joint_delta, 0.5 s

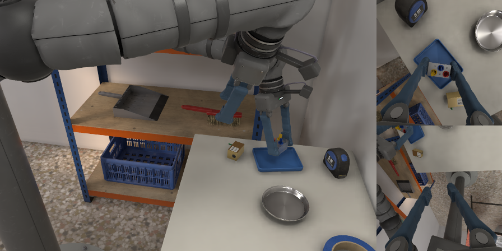R joints 93 1 -85 35 -110 123 -10, 628 17 288, -28 31 -91, 3 -94 -33, 40. L joints 63 21 -54 46 85 -84 8, 757 227 57, 28 -18 -94, -54 -84 0, 49. Camera 696 -534 614, -21 80 -56, 97 26 0

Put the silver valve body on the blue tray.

L484490500476483534477490
